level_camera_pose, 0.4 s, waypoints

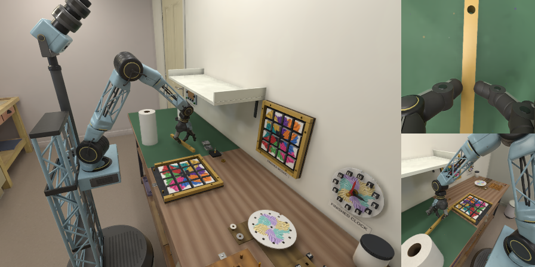R -130 689 1370, -13 96 23, 81 -3 59, 15, tips 0 -20 175, 30 106 172, 0 18 177, -30 95 176. Base. Camera 1734, 0 42 91, 100 -1 0
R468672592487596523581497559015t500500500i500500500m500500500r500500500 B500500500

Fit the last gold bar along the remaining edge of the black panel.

R458669554490596524587497550000t500507497i500503498m500489496
